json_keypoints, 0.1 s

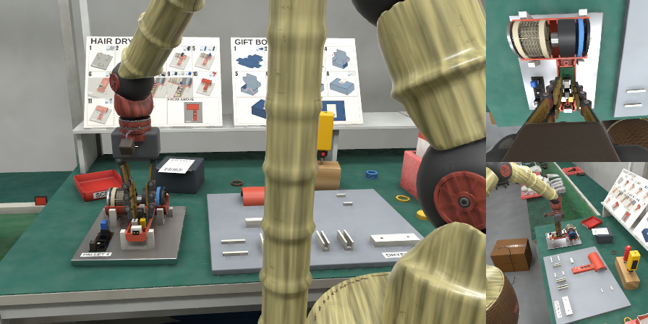R 442 516 79, 0 0 -100, 19 -98 0, 24. Base. Camera -377 196 475, 94 11 -32, 12 -99 1
{"arm": {"points": [441.9, 515.3, 199.2, 438.3, 537.0, 79.3, 446.5, 494.1, 79.2]}, "base": [0.0, 0.0, 0.000]}

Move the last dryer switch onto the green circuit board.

{"arm": {"points": [442.1, 515.2, 202.8, 438.0, 540.4, 82.8, 447.4, 490.8, 82.7]}, "base": [0.2, 0.0, 0.000]}
